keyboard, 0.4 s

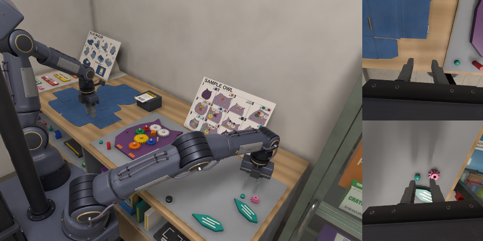R 322 715 667, -1 100 0, 92 1 -38, 30. L -415 687 1070, 0 100 0, 74 0 -67, 38. Base. Camera 799, 4 55 84, 100 -7 0

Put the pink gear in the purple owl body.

R> d21 f25 s15 q1
